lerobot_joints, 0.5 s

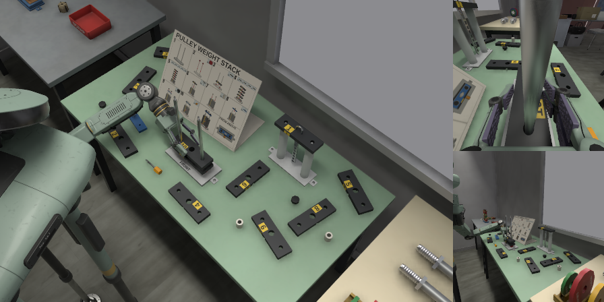R joints -54 52 79 107 65 84 64, 600 -202 90, -39 -81 -43, -90 43 2, 54. Torso joints 614. Base. Camera -229 -683 1418, 53 22 -82, 36 -93 -1
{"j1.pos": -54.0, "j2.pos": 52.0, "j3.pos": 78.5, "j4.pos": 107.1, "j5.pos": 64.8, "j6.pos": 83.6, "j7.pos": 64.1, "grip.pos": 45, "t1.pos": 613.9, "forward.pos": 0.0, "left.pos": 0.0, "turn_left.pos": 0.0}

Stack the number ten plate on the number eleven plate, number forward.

{"j1.pos": -54.7, "j2.pos": 50.8, "j3.pos": 79.9, "j4.pos": 106.2, "j5.pos": 65.9, "j6.pos": 83.7, "j7.pos": 65.9, "grip.pos": 37, "t1.pos": 614.3, "forward.pos": -0.1, "left.pos": -0.2, "turn_left.pos": 0.0}
